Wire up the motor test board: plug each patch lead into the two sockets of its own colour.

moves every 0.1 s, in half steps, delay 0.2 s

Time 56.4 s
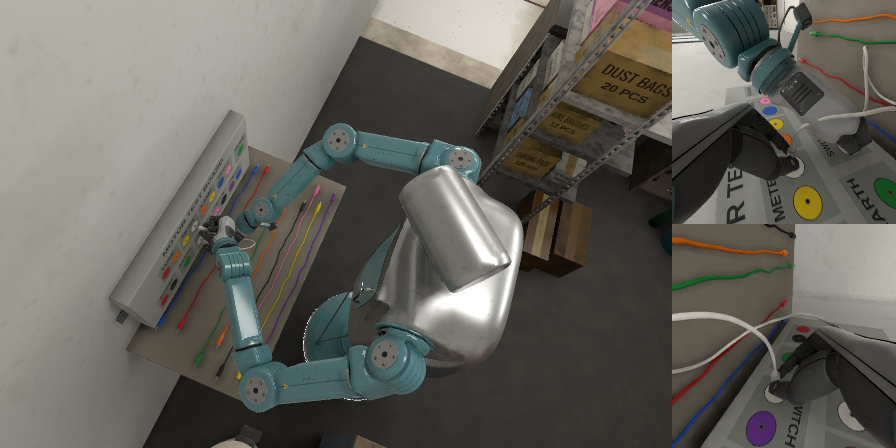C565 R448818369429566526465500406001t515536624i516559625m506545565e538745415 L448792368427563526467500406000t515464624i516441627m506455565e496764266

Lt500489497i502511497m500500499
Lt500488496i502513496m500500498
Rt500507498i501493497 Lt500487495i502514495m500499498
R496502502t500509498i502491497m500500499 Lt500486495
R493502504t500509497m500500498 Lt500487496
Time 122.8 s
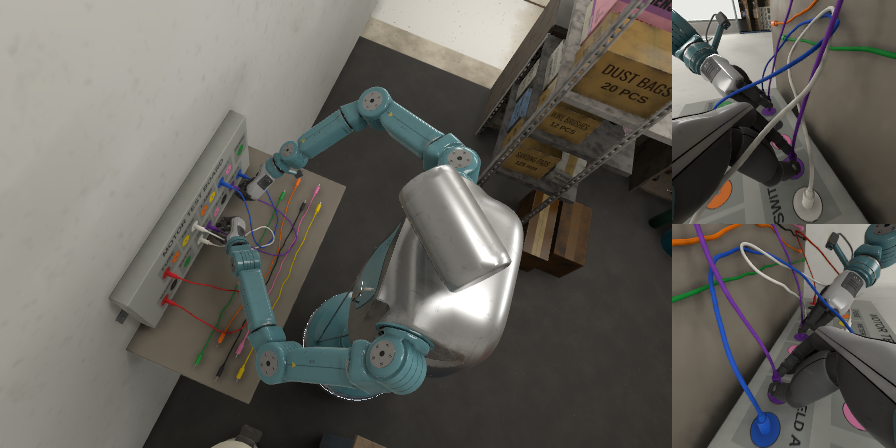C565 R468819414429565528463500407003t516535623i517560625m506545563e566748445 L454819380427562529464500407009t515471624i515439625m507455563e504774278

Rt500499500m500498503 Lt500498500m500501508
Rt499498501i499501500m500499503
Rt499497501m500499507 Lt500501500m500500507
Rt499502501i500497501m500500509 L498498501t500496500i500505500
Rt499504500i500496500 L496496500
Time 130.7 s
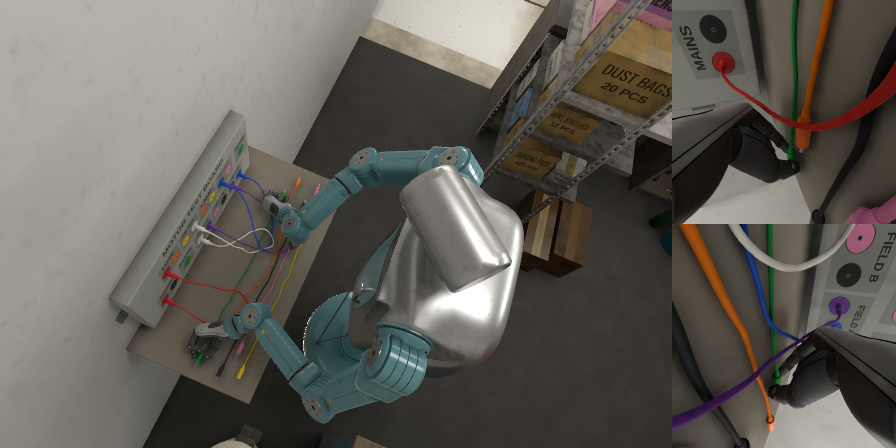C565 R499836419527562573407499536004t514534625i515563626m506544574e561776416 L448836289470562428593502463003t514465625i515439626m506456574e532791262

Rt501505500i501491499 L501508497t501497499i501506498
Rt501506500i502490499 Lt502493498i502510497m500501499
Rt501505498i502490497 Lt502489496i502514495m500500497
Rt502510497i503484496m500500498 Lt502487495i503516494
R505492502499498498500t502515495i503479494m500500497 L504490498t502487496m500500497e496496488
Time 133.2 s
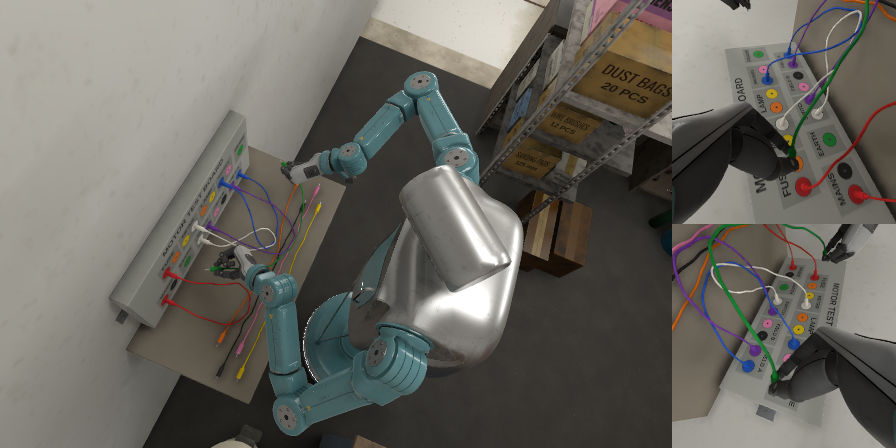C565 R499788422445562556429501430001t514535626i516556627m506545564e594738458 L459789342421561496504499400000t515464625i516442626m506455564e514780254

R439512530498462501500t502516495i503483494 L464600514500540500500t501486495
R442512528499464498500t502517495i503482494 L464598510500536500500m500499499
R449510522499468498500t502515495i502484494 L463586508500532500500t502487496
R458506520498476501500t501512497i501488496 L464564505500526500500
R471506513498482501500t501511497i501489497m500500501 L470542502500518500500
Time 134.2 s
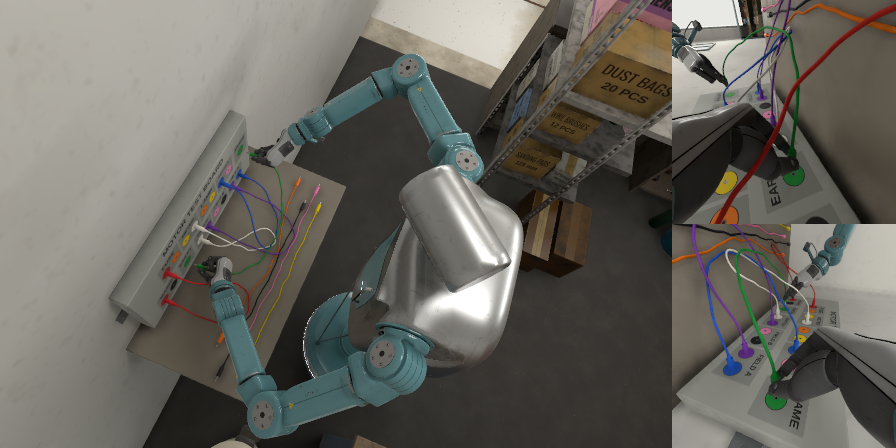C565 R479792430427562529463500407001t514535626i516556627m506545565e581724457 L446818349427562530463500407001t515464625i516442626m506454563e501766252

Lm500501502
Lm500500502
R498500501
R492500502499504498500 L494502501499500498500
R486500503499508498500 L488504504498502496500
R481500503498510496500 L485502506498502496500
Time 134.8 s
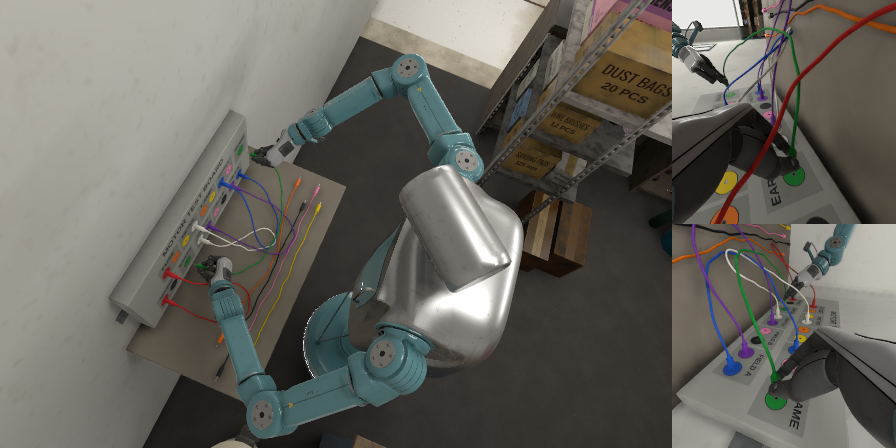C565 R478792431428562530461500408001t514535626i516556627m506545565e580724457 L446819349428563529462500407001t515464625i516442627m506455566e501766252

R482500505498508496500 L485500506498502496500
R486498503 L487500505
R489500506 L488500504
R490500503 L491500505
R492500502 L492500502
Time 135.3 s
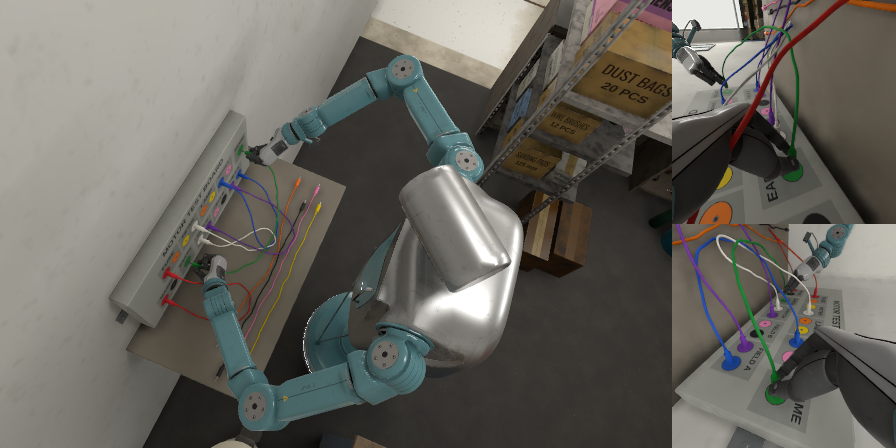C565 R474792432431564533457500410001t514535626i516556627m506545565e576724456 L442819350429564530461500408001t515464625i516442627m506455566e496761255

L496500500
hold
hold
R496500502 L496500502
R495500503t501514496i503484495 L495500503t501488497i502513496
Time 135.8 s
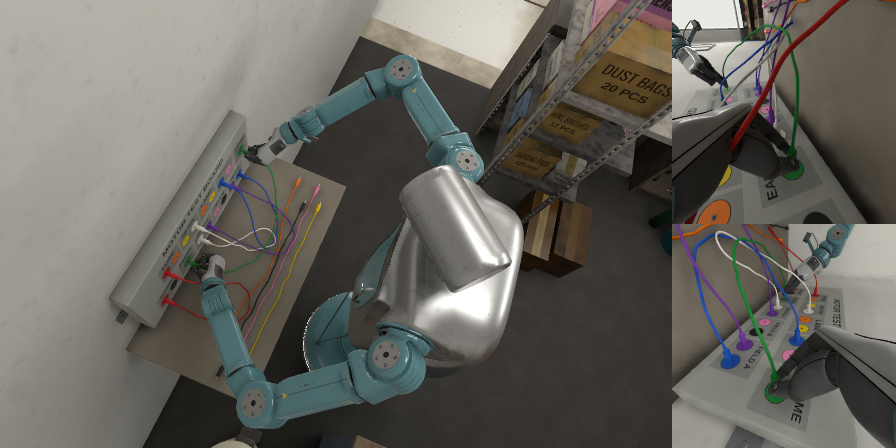C565 R474792432431564533457500410001t514535626i516556627m506545565e576724455 L441819351430564530461500408001t515464625i516442627m506455566e496760256

R493500504t501516495i503482494m500500499 L493500504t501484495i503517494m500500499
R493500504t501519494i503480492 L492500502t501481493i503519492m500500498
R491500505t502521493i504478491m500500498 L490500503t501479492i504521491
R489500506t502524491i504476490 L490500503t501477491i504523490m500500498
R488500506t502526490i505475489 L488498504t502475490i505525489
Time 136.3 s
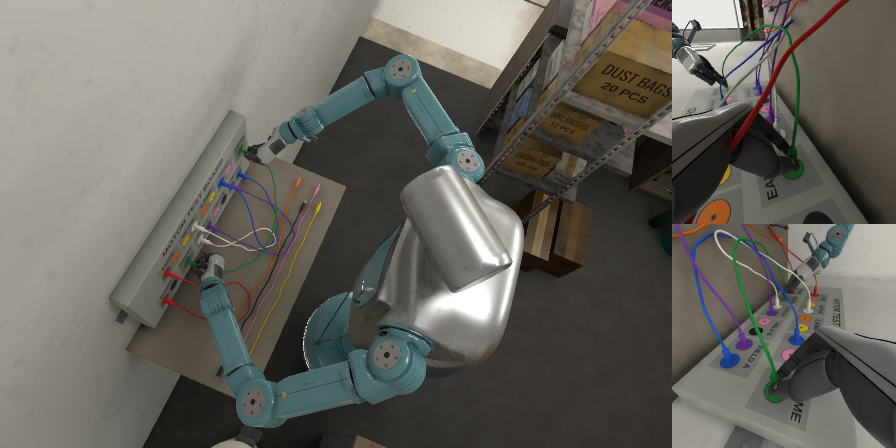C565 R473792432431564533457500410000t514535626i516555626m507545564e575723455 L441819351430565530461500408000t515463625i516443626m506455564e495760257

R488502506t502528489i505473488 L487498505
R489502506 L485498506t502476490
R488500506 L487500505
hold
hold
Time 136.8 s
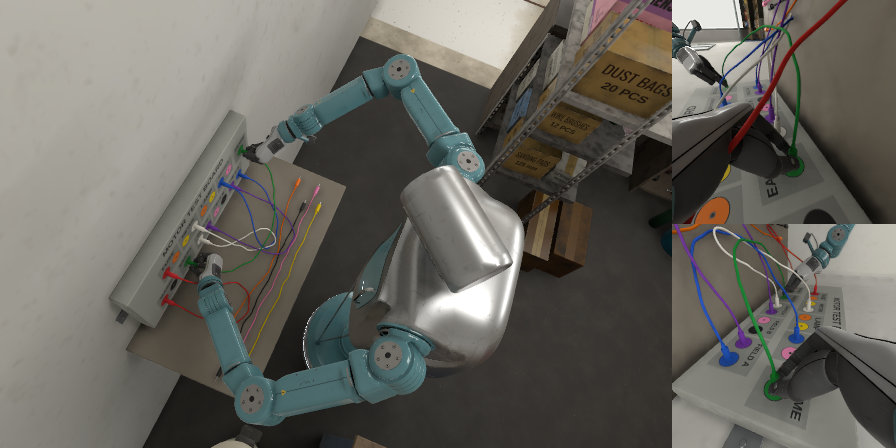C565 R472791433431564533457500410000t514535626i517556627m507545563e573722455 L440819351430565530461500408000t516463625i516443626m506455563e494759258

R491502505t501521493i503479492 L492500502t500482493i503519492
R495502503t501507498i501493498 L494500501t500494498i501507498
R498502501t500499500i499500500 L497500499t500501500i500499500
R502502499t500499500i499501500 L502500499t500501500i500499500
R508506498501496502500t500499500i500502500 L508502498501498502500t500501500i500498500
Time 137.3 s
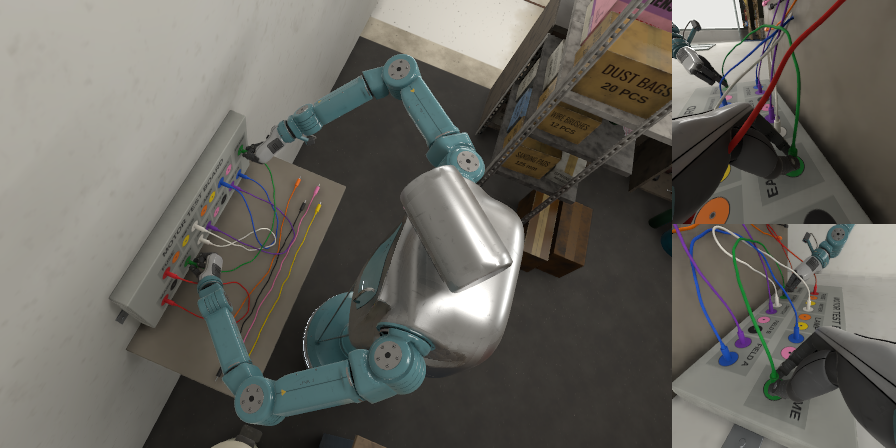C565 R472792433431564533457500410002t515534626i516557627m507545563e574723455 L440819351430565530461500408001t516465625i516441626m506455563e494759258

R516510496502494504500t500498500i500502500 L514504497502498504500t500502500
R523508492502492504500t500496499i499506499m500500502 L520506494502498504500t500504499i500496499m500500502
R523504492502492504500t501496498i498510498m500499505 L521504493501498506500t499503499i499497499m500501505
R515502494t501499498i499507497m500500506 L513502495i499498500m500501504
Rt500501499i499502499m500497505 Lt499500500m500501507
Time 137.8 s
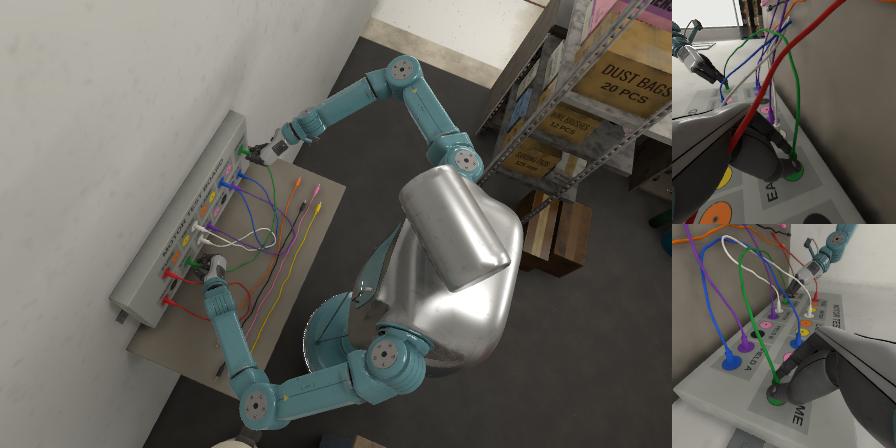C565 R476793431427562530462500407009t515529625i516562626m507544566e578725456 L444819350427562529463500407007t516468624i515438625m507456566e499765255

R500500500500498500500t500503500i500498500m500498504 L499500498i500501500
Rm500499504 Lm500500505
Rm500501504
Rt500502500i500499500 L501500502t500497500i501504500m500500502
R498502501t500505500i500496500 Lt500495500i501506500
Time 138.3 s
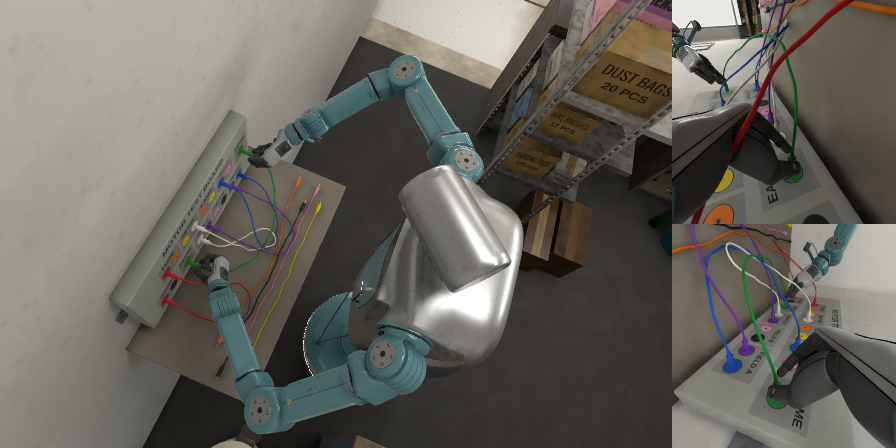C565 R477793431427561529463500407005t515532624i516562625m507543573e579725457 L444819350427561529463499407006t515468624i515438626m507457573e500765254

R499504503 L500500504i501506500
Rt500505500i500496500 Lt500495500i501506500
Rt500505500i500496500 Lt500499500i501506500
R498500501t500505500i500496500 Lt500497499i500504498
Rt500499500i500496500 L498502501t500493498i500507497m500500497
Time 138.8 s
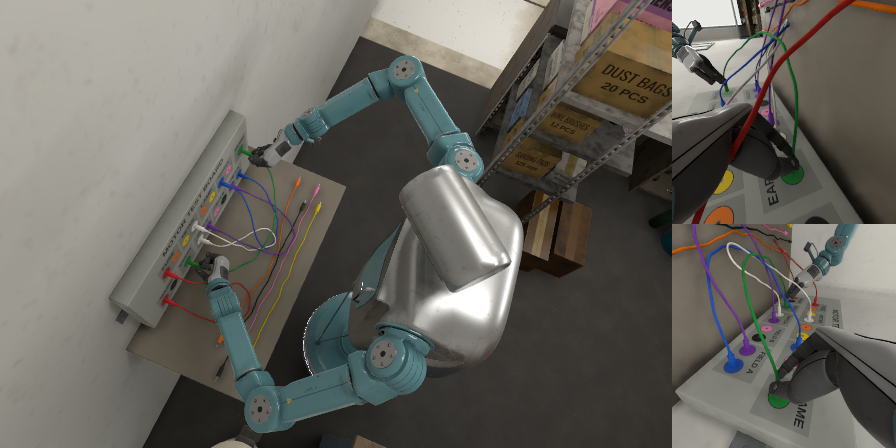C565 R477793431427561529463500407000t515538625i516557626m507543574e578725457 L444819350427561529463499407000t515464625i517445627m507457574e500766254

R498500501t500504499i500497499 Lt500493498i500504498
Rt501509497i501493497m500500498 L498500501t500492498i501506498m500500497
Rt501515494i502489495m500500497 Lm500500497
R496500502t501515495i502487495m500500497 L496500502i501507498m500500497
R494498501m500500497 L492498502m500500497
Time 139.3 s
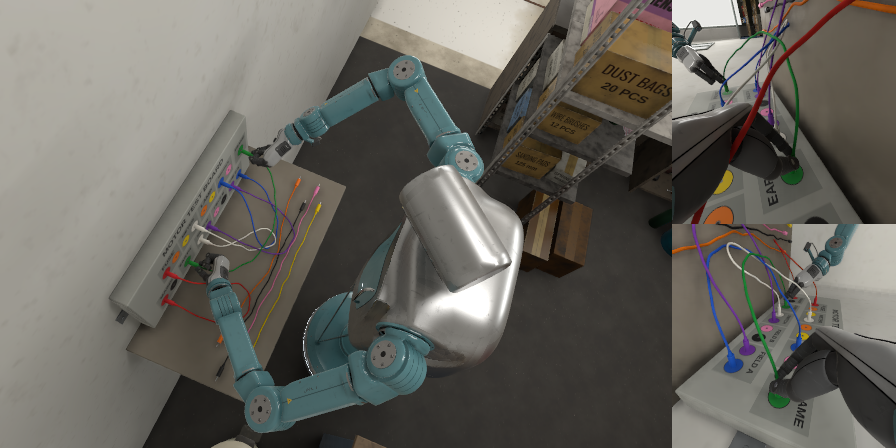C565 R476793431427561529463500407000t515539624i516556625m507543572e578725456 L444820350427561529463499407000t515463624i516446626m507457570e500766254

R488496504m500500497 L488496502i501508498m500500497
R483494507m500500497 L479494504m500499498
R477494512 L474492507
R472496515m500500497 L466492509
R469498518 L462492509m500500501
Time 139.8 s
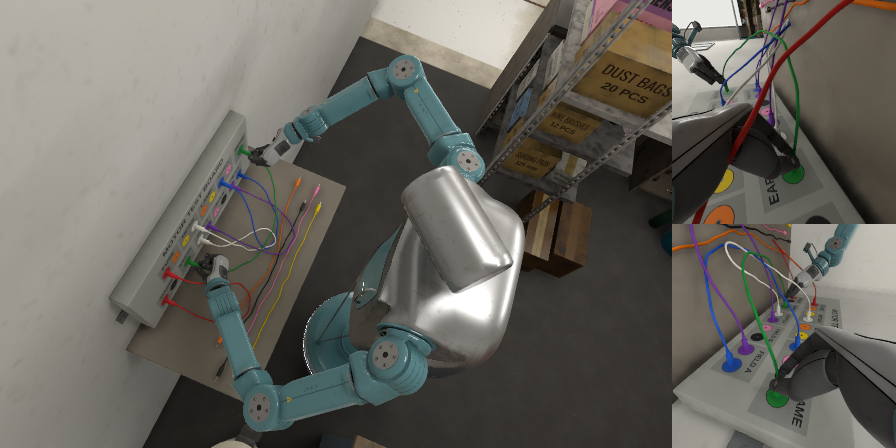C565 R476792431427562529463500407000t517540624i516556625m507543568e576723456 L443819351427562529462499407000t517463625i516447626m507456566e498764256

L468496508
R477498512m500500497 L469496505
hold
hold
R496498502501508502500m500501499 L496498500501496502500t497494498i501506498m500500501
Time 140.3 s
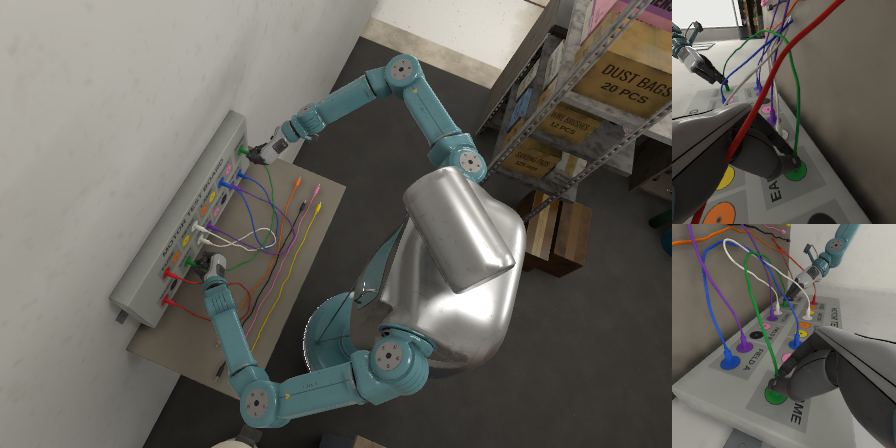C565 R474792432427562528464500407000t518539625i516555625m507544564e574722455 L441817351427562529462500407000t520463625i516446626m507456567e496761257

R516492492499514503500t497508497i501493498m500500502 L538502496499494498500t500501501i500501500m500500501
R534486482498524501500t497498499i500503500m500500505 L563480483501482497500t502505501i500495500
R548480475497532499500t498490500i499508500m499499509 L566452475502470499500t501506501i499493500m500500501
R554484483497536499500t500488500i499511500 L550426471502462499500t499510500i498489500m500500503
R549494495497538499500m500500505 L532414474503462496500t498509499i498488499m500501505
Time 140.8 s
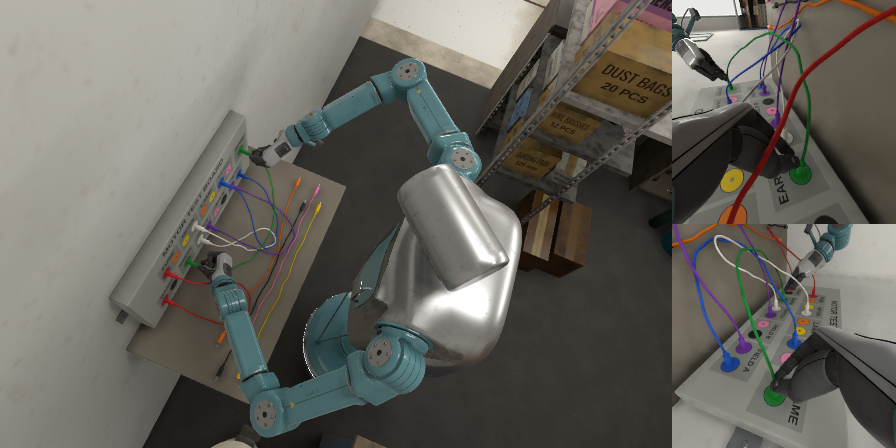C565 R482789429434563541446499416002t515534624i516560625m506543571e585732458 L451811347424563518477500403000t517465625i516445626m507456568e508773251

R544506502497538499500t500496500m500500502 L520408478503462496500t498505499i499492499
R544512502497538499500 L517408477501462497500m500500502
R547514503497536499500m500500501 L518418470501462497500t499500500i500499500m500500501
R547518504497536499500 L519434459503462496500
R544522506497538499500 L518456443503464496500m499500501
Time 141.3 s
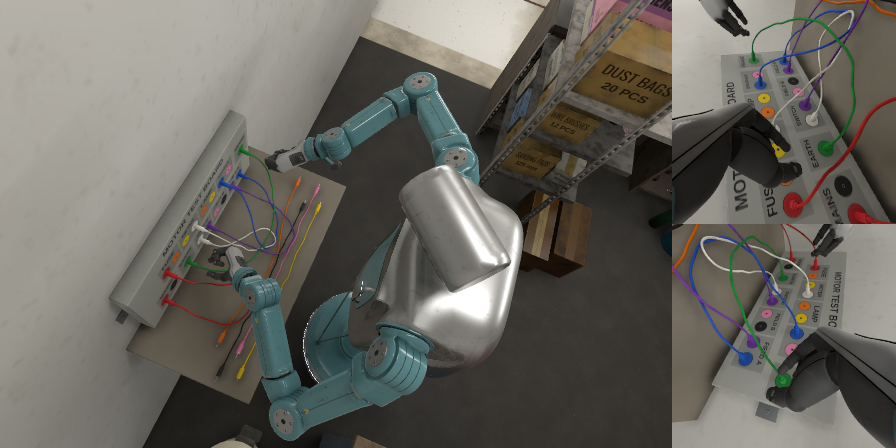C565 R494791429450565558423497436011t515528624i515565625m506543574e594741458 L456790340424565495508502400011t515472624i515435625m507457573e513779254

R539524505497538499500 L518474427501464497500
R534528505496536497500 L517488416501462497500m500500501
R531532504496536497500 L517500412501462497500
R527536504497538499500 L514514418500464496500
R520540503497538499500 L511530431500464496500
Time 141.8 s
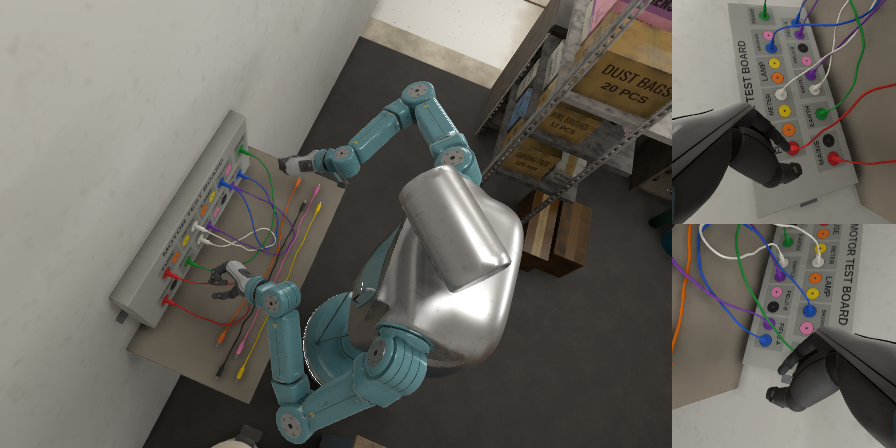C565 R505798432472567569406497465011t515528624i515566625m506543574e593749455 L461783320431567472541504409011t515472624i515435625m506457574e519781249

R513544502497536499500 L505550450501464497500
R511548503497536499500 L501568468501464497500
R508552503496538497500 L497586481500462496500
R504554503496538497500e464538467 L494596489503462496500
R501554502497536499500e464534465 L492600493503464496500
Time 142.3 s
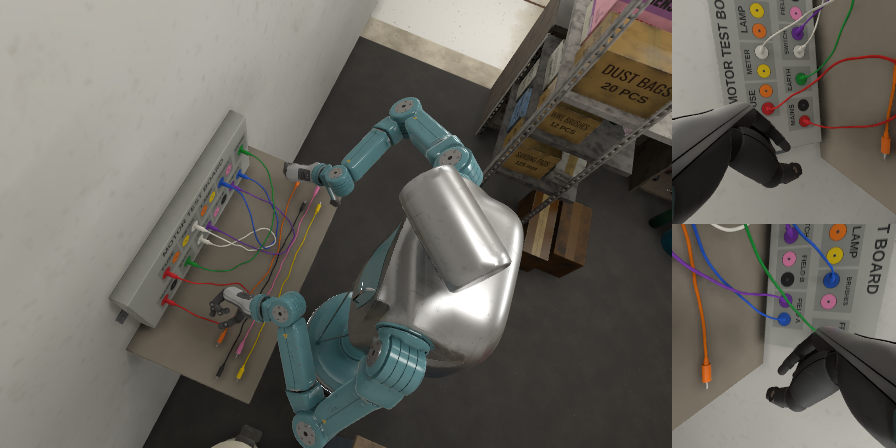C565 R510812433500570571400497503011t515528624i515566625m506543574e586760448 L463800306449570450572502430011t515472624i515435625m507457574e529786249

R501552502497536499500 L493598495501466497500
R503548501497532499500 L494590497501468497500
R503542501497528499500 L495578496501472497500e510512536
R503532501497522499500 L495556496501480497500
R501520502497514499500 L496536497502488499500
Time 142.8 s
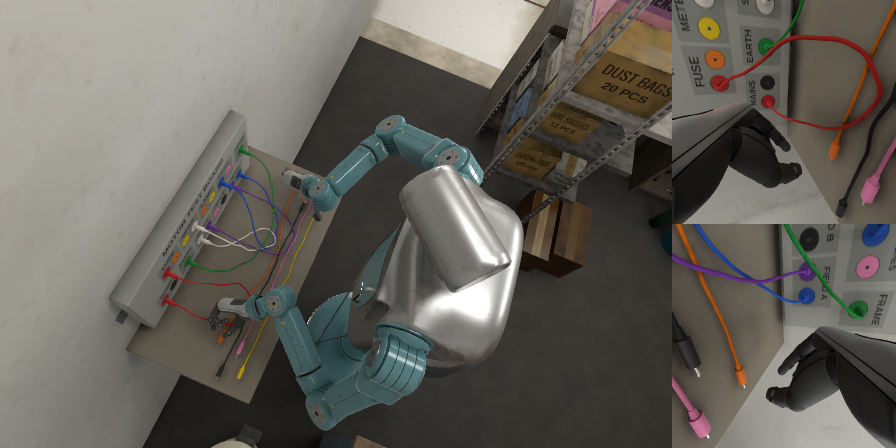C565 R511824433522571567405499532011t515528624i515566625m506543574e579769439 L462824304467571438589501454011t515472624i515435625m507457574e535792259

L497518499502494499500
L500506500
hold
hold
R499514498506500499500 L503514501495500503500
R499528498512500496500 L504528503491500505500
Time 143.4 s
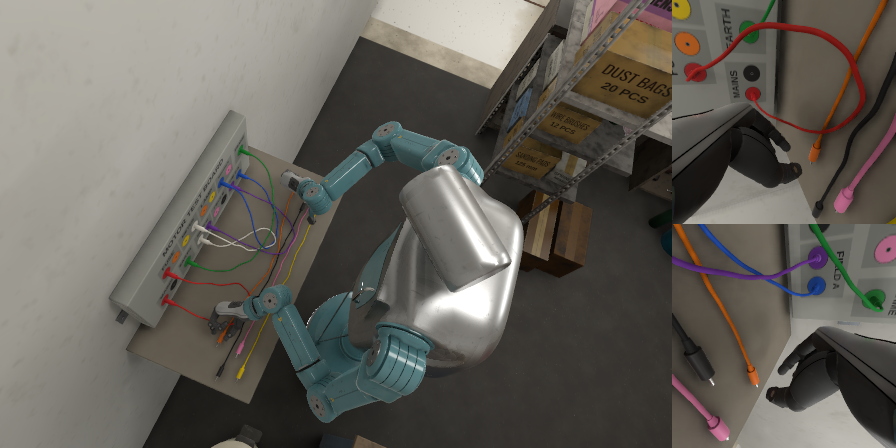C565 R512826433524572565407499536011t515528624i515566625m506543574e578770437 L462827304470572437591501458011t515472624i515435625m507457574e535793262

R501538497513500495500 L505538504488500506500
R501538497513500495500 L504538503488500506500
R499532498512500496500 L503532501489500506500
R500524500509500495500 L501522502491502505500
L501512502
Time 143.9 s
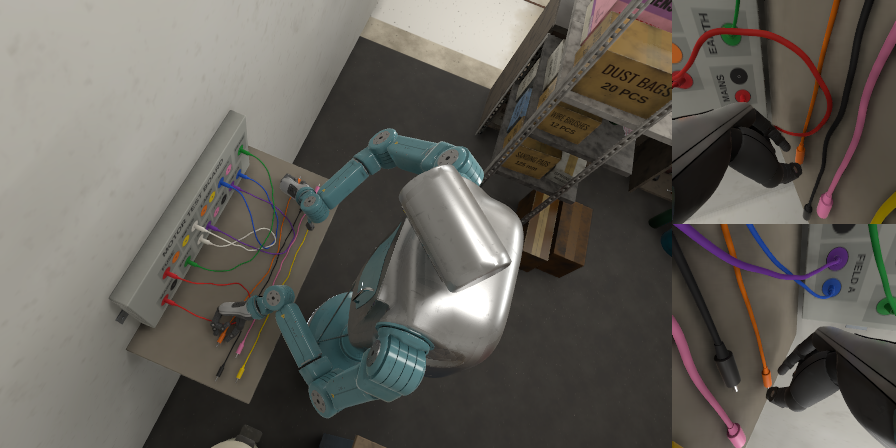C565 R512834433527563572407499536011t515528624i515566625m506543574e575775431 L463835304467564431591501458011t515472624i515435625m507457574e537793265

R500504500
L499502498
L499502498
Rt501504499i500499500 Lt502500500
Rt502508498i501495499m500500497
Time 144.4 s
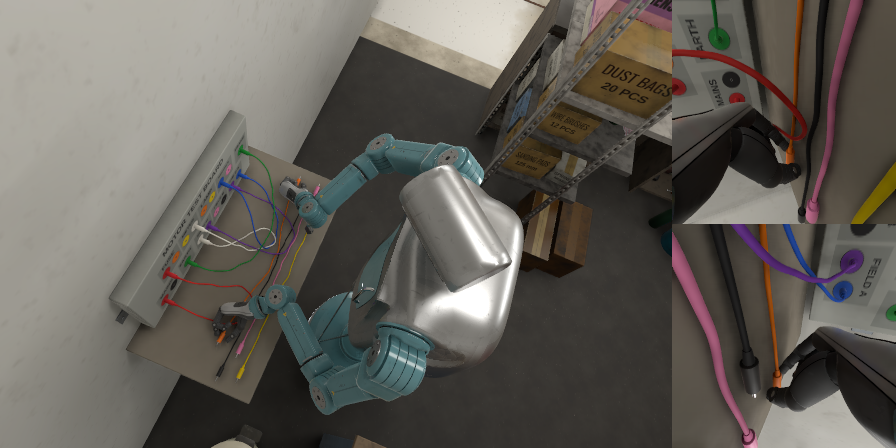C565 R512836433528562574407499536011t514528624i515566625m506543574e574775429 L463837305465562430590501457011t514472624i515435625m507457574e537794266

Rt501506499i500496499 Lt502498500i500502500
R500502500m500500497 L499504498t501496500i500505500
R500506500i500499500m500500497 L499506498
Rt501502500i501498500m500500497 Lt502495500i501506500
Rt501504499i500497499m500500497 Lt501496500i501507499
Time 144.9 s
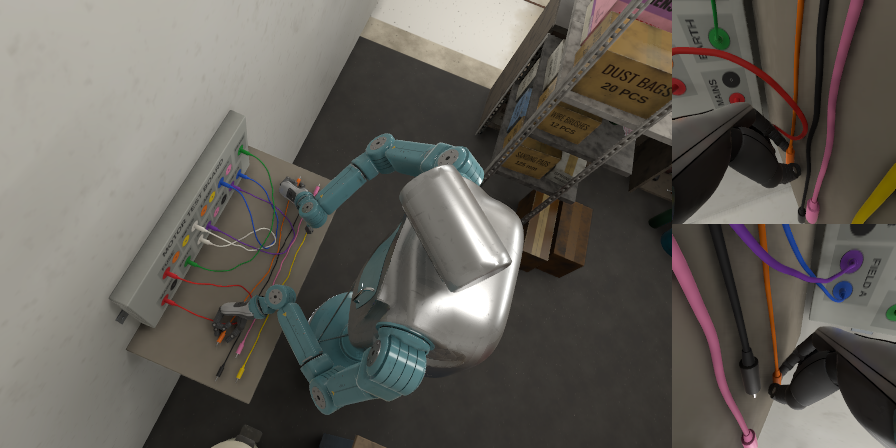C565 R512836433528562574407499536004t515534623i516562624m507543571e574775429 L463837305465562430590502457009t514471624i515436626m507457574e537794266

Rt502506499i501495499m500500497 L501506497499498498500t501496500i501508499
Rt501506499i501494499m500500497 Lt501495500i501508499
Rt501506498i501493498m500500497 Lt501495500i501508499
Rt501506498m500500497 Lt501495500i501509499
Rt501507498i501491498 Lt501499500i501508499
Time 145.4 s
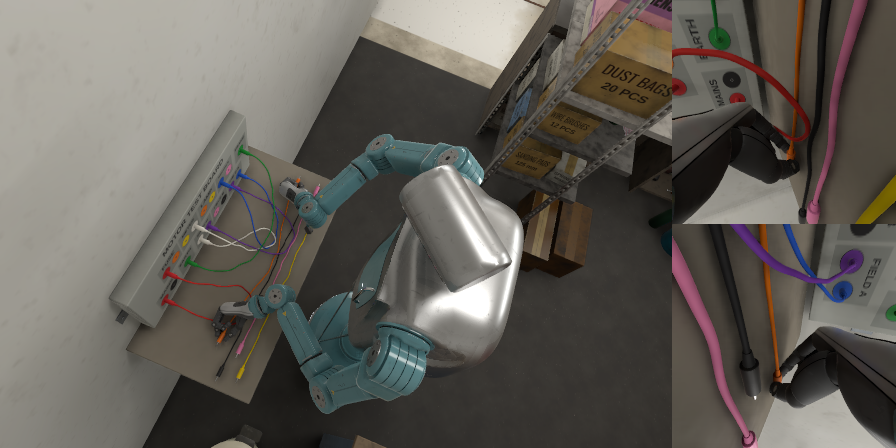C565 R511836433528562574407499536000t515537623i516560624m507544566e574775429 L462836305465562429590502457002t514466624i515439627m507457574e537794266

R504502498m500501498 L503504496t501494498i502511497m500500499
R512484494i501492498 L512486494t502489497i503516495m500500497
R528460488502500499500t501507498i501490497 L526464489499500498500t502485496i503519494
R551442476504500500500t501504499i501494498m500501499e518488526 L550444483496500502500t501487496i502515495m500500497
R574442464505500497500t501503500i501496499m500501500e524492524 L574442477495500503500t501491497i502511496m500500497
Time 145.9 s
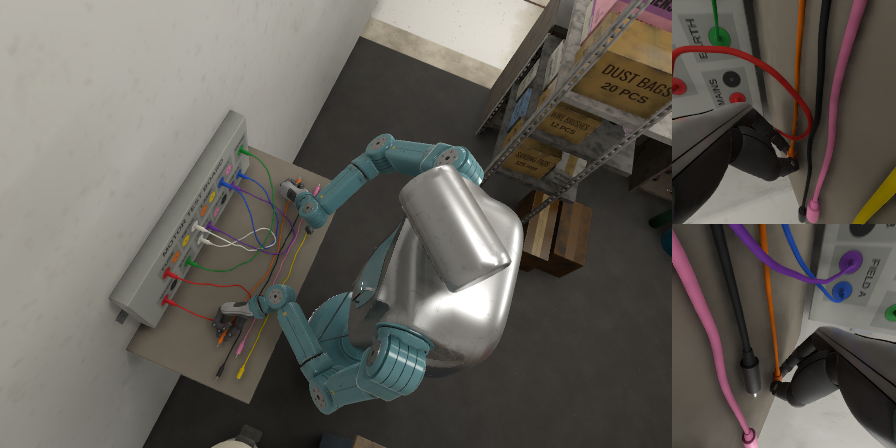C565 R514832431528561574407499536000t515537623i516559625m507544563e576775431 L465833304466562429590501457000t515465625i516443627m507457572e538794264

R576454460505500497500t501505499i501495499e531504511 L577452478494500501500t501489497i502512496m500500497
R566466463505500497500t501507498i501494498e560538482 L569462480494498501500t501487496i502513495m500500497
R561470466505500497500t501508497i501492497e592568452 L565466482495498503500t501485496i502515495m500500497
R571462463507500496500t500509497i501491497e615576426 L573460480495500503500t502484495i503516494m500500497
R580450458508500498500e617564416 L581448478493500504500m500500497e569502484
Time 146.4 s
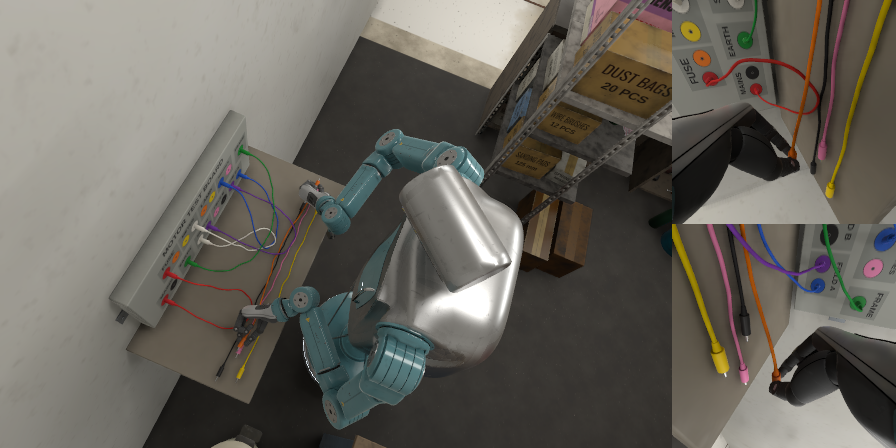C565 R531820422528558576406499535000t515537623i516559625m507545563e589781430 L483821298464558427590501457000t515465625i516444626m507456568e548794255

R557430466508496498500e582542428 L561430491493504504500m500500497e584506510
R517410476508490498500e534526444 L528414510494510501500e562508533
R471406488506486499500e492522450 L487410527494512501500e506510546
R438414498504484498500e468522447 L457416538496514502500m500499499
R420424494502478499500e455520440 L441428547500522500500t502486496i502514495
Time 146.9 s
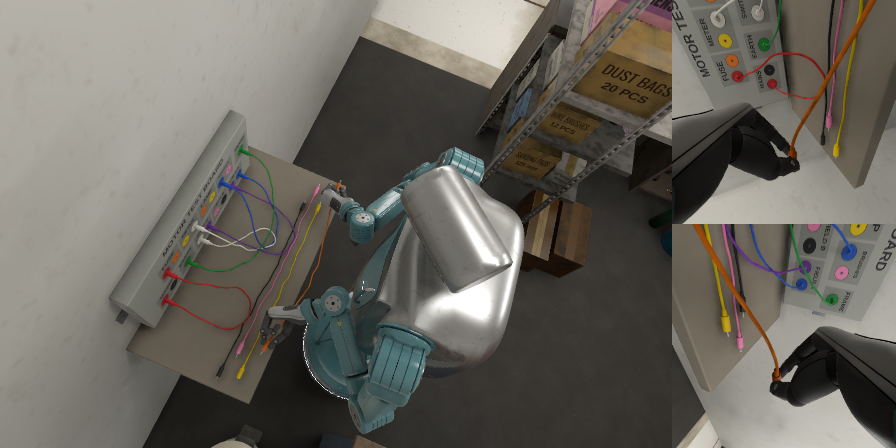C565 R542803414524555580405499530000t515537623i516559625m507545563e605792413 L495803298459554427588501452000t515465625i517444626m507456564e560796259

R416432483502470499500e453516436 L438440550500530500500t501490497i501511497m500499499
R422450467500464500500e455508453 L445458549500536500500i501510497m500499500
R429468456499462498500e458500479 L452474546501538497500t501491498m500500501
R437484449499462498500e459492508 L456488541501538497500t501490497i502511496
R442492445497460499500t501507498e466490513 L461496538501538497500t501488497i502512496
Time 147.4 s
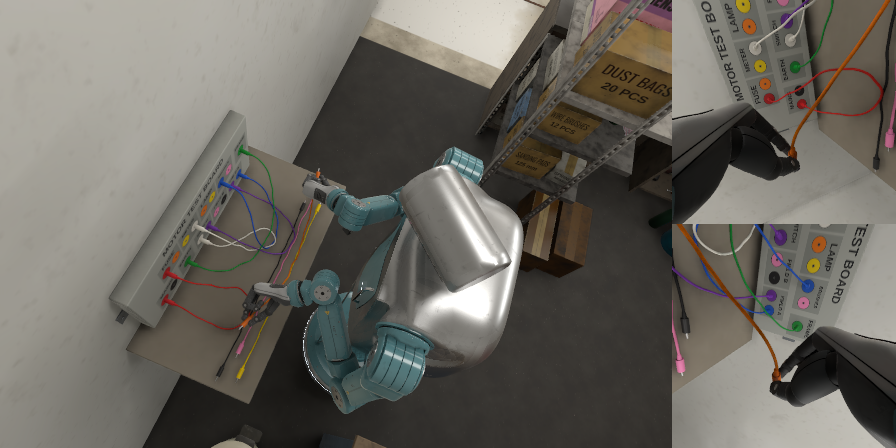C565 R521786410505554584400500506000t515537623i516559625m507545563e593795400 L480788311443554438573500432001t515465625i516443627m507455563e545796266

R443496444497460499500t501509497e472492508 L465500536501538497500t501486496i502513496
R445496443497460499500e474494502 L466504534501538497500t501485495i502514495m500500499
R445496443497460499500e472494503 L466506534501538497500t501485495i502516494
R444496446496460497500e470490507 L466506534501538497500
R442498449496460497500e463482524 L466504534501538497500t502484495
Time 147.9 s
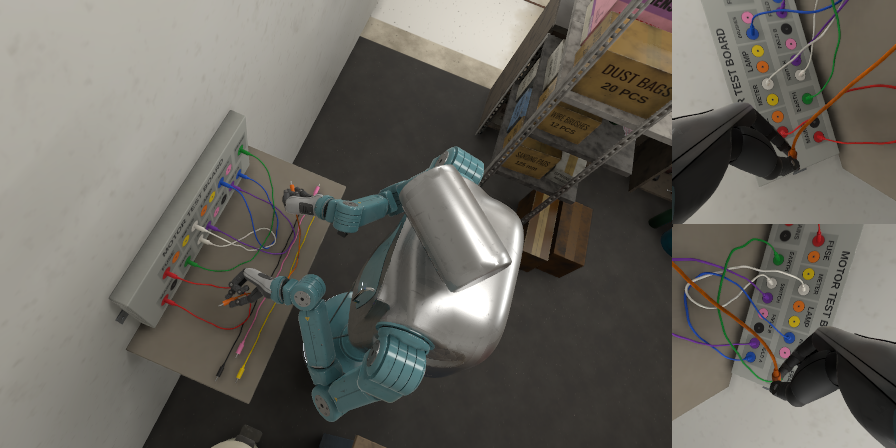C565 R504784395476556580404501470000t515537623i516559625m507545563e584793402 L469788321427556461546499411001t515465625i516444627m507455564e536792260

R441500452496462500500e459476537 L466504534501538497500
R438506460496462500500 L466506534503538496500
R437510465496460497500 L465506532503540496500
R433516472496460497500 L464506530501540497500
R428520479496460497500 L463506528501538497500
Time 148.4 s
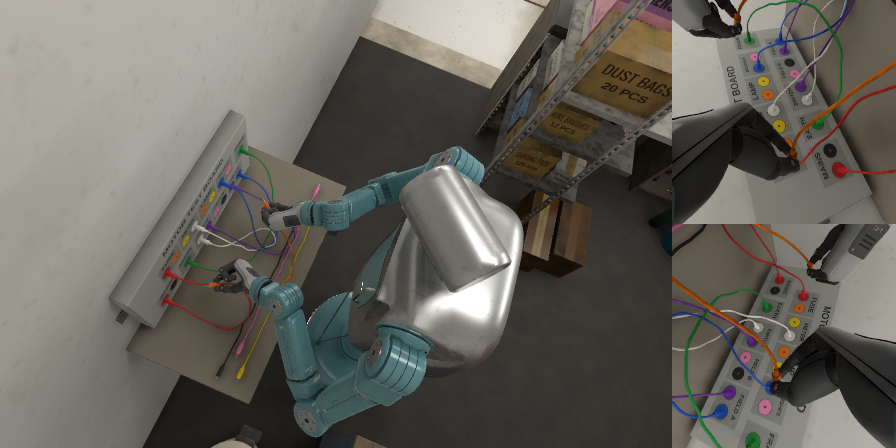C565 R487784382451558565421501439000t515537623i516559625m507545563e575787409 L460789332420558489513499401001t515465625i516444626m507455563e524785252

R426522487497460499500 L461508529500538496500
R426522496497460499500 L460510528500538496500
R431522502496462497500 L460508523501536497500
R438520510496466497500 L464508517501532497500
R453514513497474499500 L470506511501524497500
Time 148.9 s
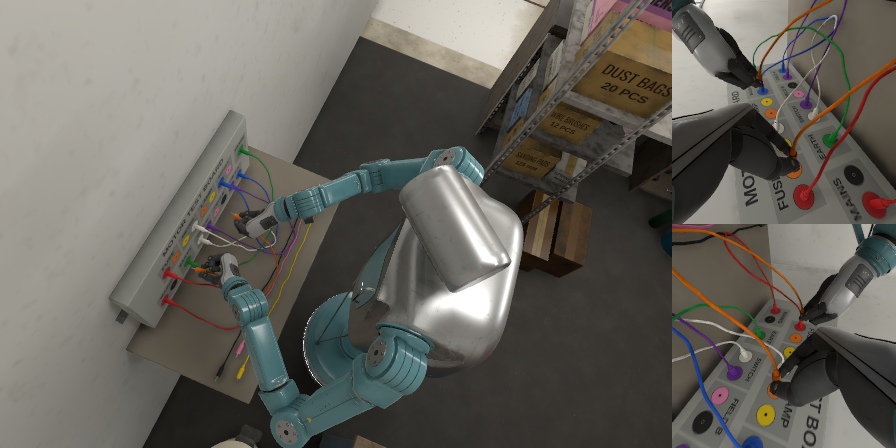C565 R466790376431561540450501413000t515537623i516559625m507545563e566779417 L448791341423561519475499403001t515465625i516444626m507455563e510774247

R467508515498484501500 L480504508501518497500t501488496i502512496
R482504509498492501500t501507498i501492498 L491502505t501491497i502509497
Rt501503499i501496499 Lm500500501
Rt501502500i501497499m500499501 Lm500500502
Rm500499502
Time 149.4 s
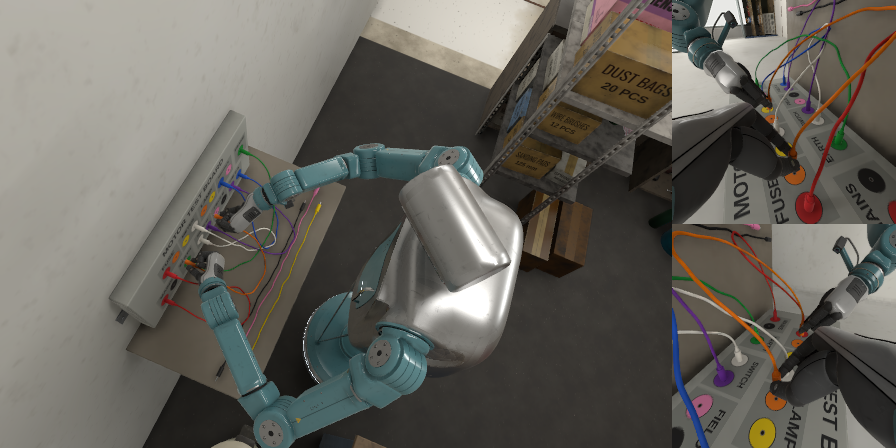C565 R458792378427561529462499407001t515537623i516559625m507545563e562773421 L444792343427562529463500407001t515466625i516444626m507455563e505768247

L500500500
Rt500504499i500497499m500500502
hold
R495500503500500496500 L497502504499498498500
R488500506497502490500 L492502506498496496500
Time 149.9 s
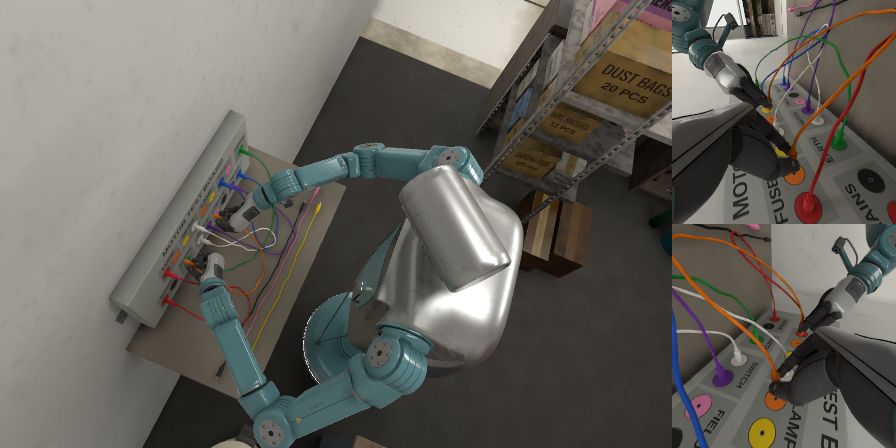C565 R458792378427561529462499407001t515536624i516559625m507544565e562773421 L444792343427562529463500407001t515466625i517444626m507455565e505768247

R484498508495502487500 L487502509498496496500
R482496509494502488500 L486502507498494496500
R486498507495502491500 L488500506
R488498504 L489500506
R490500503 L490500503
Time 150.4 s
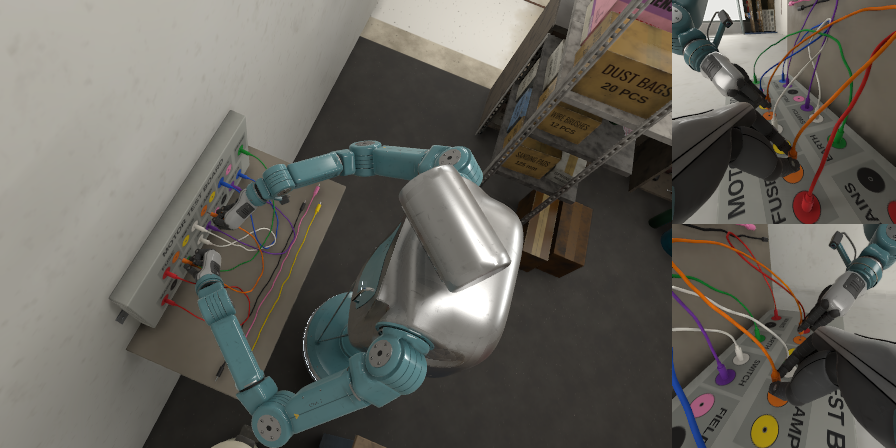C565 R454792380433569528461500408001t515536624i516559625m507544566e557769421 L441793345428564526466500406001t515466625i517444626m507455565e503768251

R490500503 L492500502
R495500503 L495500503
hold
Lt501490497i501510497m500501501
Lt500489497i501511497
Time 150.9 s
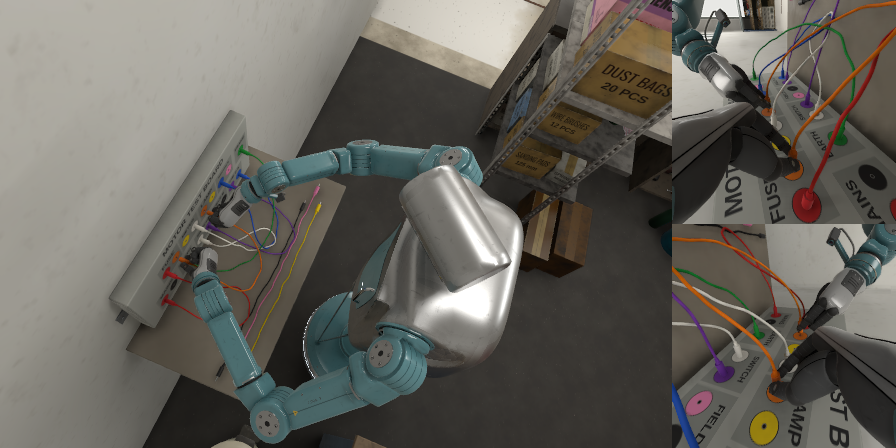C565 R453792381433569528461500408001t515536624i516559625m507544566e556768421 L439793345428564526466500406001t515466625i517444626m507455565e503768252

Rt500505499i500496499 Lt501487497i502513496m500500499
R496500502t501508498i501493498m500500499 L496500500t501481494i503519493
R495500503i501492498 L494500501t502475491i504525489
R492500502t500508497m500500498 L492500502t502474490i504526488m500499499
Ri501491497 L492500502m500499499
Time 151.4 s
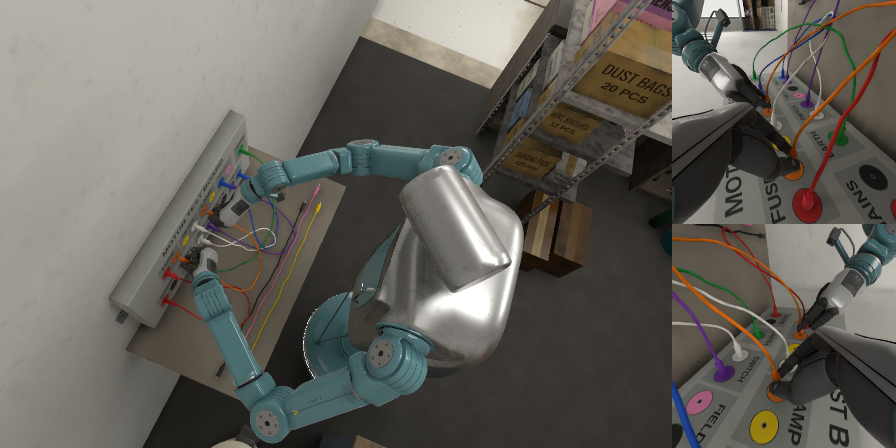C565 R453792381433569528461500408000t515537624i516559625m507544565e555768420 L439793345428564526466500406000t515465625i517444627m507456565e502768252

R493502504t501510497i502490497 L490500503m500500499
R492500506t501513496i502487496 L488500504500500500500
R492500506t501515495i503486495 L486500503
R492500506t501517494i503484494m500501499 L486502503
R489500506t501519492i503482492 L488500502
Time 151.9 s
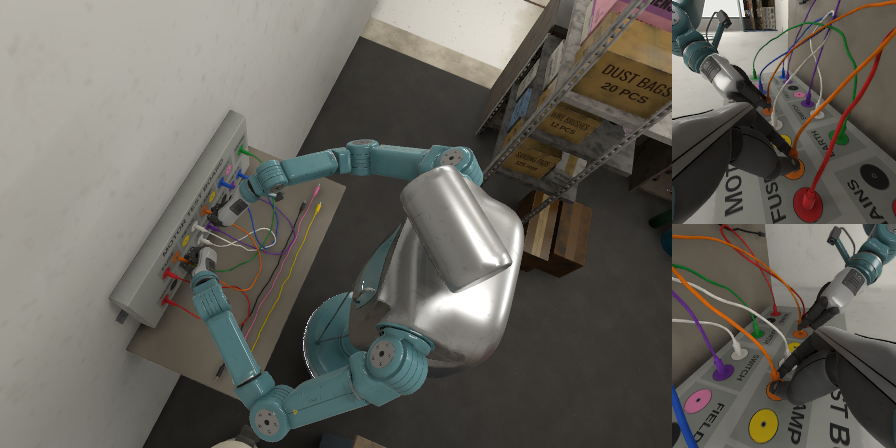C565 R451792381433569528461500408000t515537624i516558625m507544564e555768420 L438792346428565526466500406000t515465625i516445626m507455563e502767253

R488502506i502481492 L486500503
L485500501
Rt502519492
hold
hold
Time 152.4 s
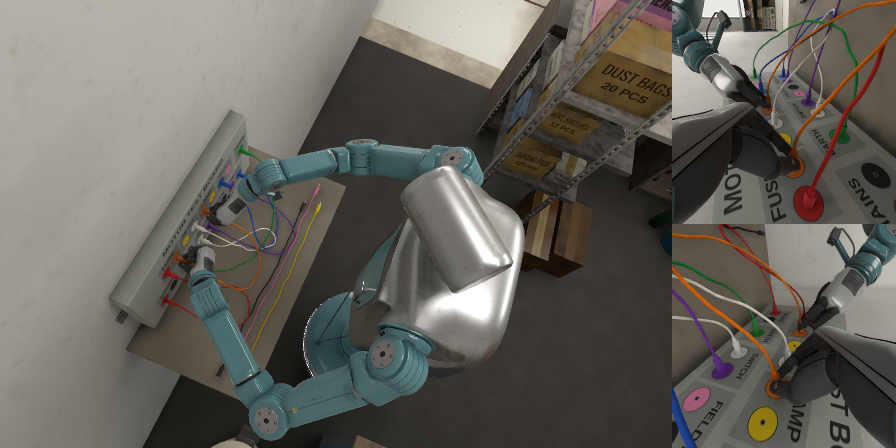C565 R451792382433569528461500408000t515538624i516558625m507545563e554767420 L438792346428565526466500406000t516465625i516445626m507455563e501767253

R494502505t501512496i502488496 L489502501t500484495i502515495
R496502505t500502499i500498499 L494502501t500497499i500503499
R499502503t500499500i500501500 L496500502t500501500i500499500
R500502500t500499500i500501500 L500500500t500502500
R507506496503500505500 L505504497501502502500t500502500i500499500
R516508492505498509500 L511506494502504504500t500502500i500498500
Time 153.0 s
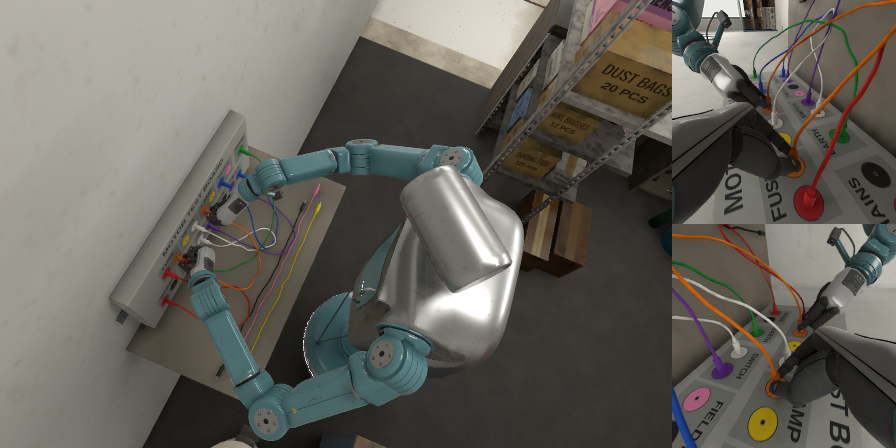C565 R451792382433569528461500408001t515536624i516560625m507545563e555768420 L438792346428564526466500406003t516467625i516443627m507455563e502767253

R522510491506496511500 L518506491502506504500t500504499i499493499m500500502
R522506491506496511500 L520504492502506504500t499502499i499495499m500503504
R514504493504498507500 L513502495502504504500t499500499m500501507
R505500497i500499499 L505500497t499498500i500500499m500500504
Rt500498500i500499500m500498503 Lt500498500i500501500m500500503
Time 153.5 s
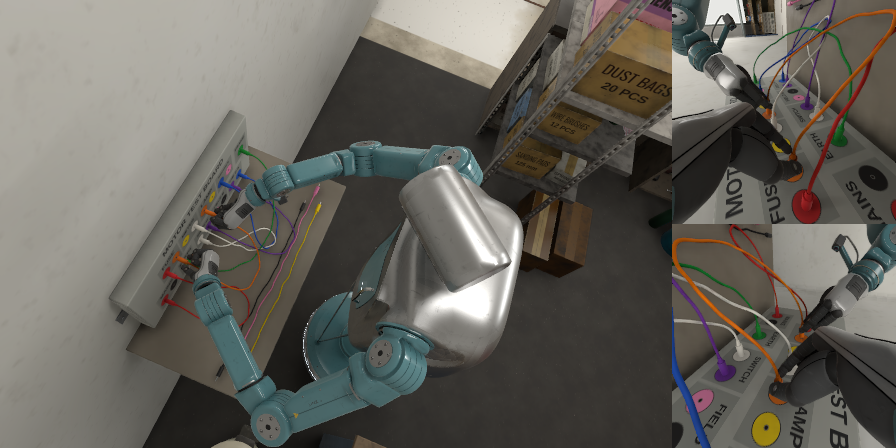C565 R455793380427562529463501407002t515536624i516560625m507545563e560772421 L441793344427562530462500407008t515470625i515438626m507457568e504768249

Ri500500501m500498504 Lm499500502
Rt500501501i500501501m499499511 Lt500496499i500502500m499500505
Rt500503501i500497501 L498502501t500494500i501505500
Rt500504500i500495500 L497502499i501505500
Rt500505500i500494500 Lt500496500i501505500
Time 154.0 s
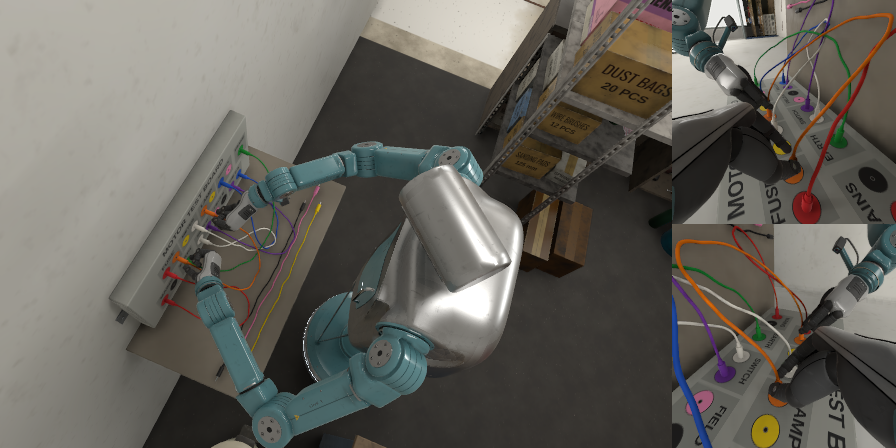C565 R455793380427562529463501407001t515535624i516560625m507543570e560772421 L442793344427561530462500407004t515467624i515439625m506457573e504768249

Rt500502500i501493500 Lt500501500i500505500
Rt501504499i501495499 Lt500499500
Rt501509496i502491496m500500498 L498502501t500495498i500504498m500500499
Rt501515495i502486494m500500497 Lt501492498i501504498m500500497
R498500501t501516495i502484494m500500497 L496500502i501504498
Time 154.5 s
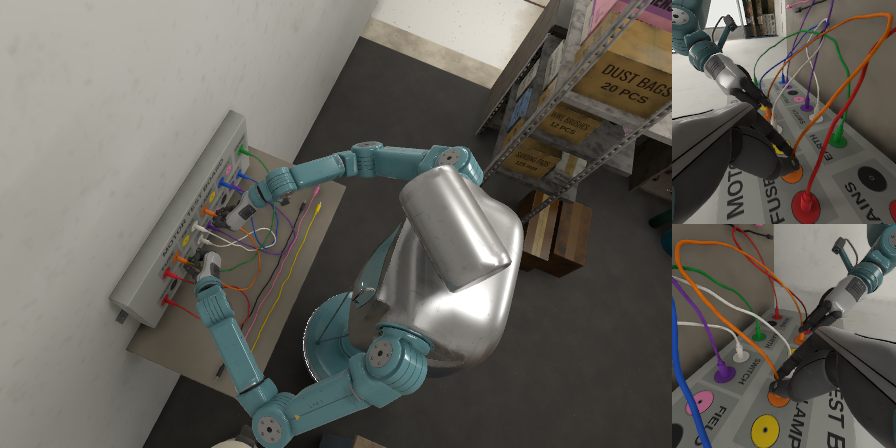C565 R455793380427562529463501407000t515538625i516555626m506544574e560772421 L441793344427561530462500407000t515464625i516445626m506457574e504768249

Rm500500497 Lt500492498i501506498m500500497
R498500501m500500497 Li501507498m500500497
R493498504m500500497 L493498504m500500497
R490496507 L488496504m500500497
R485496510m500500497 L482494505m500500497
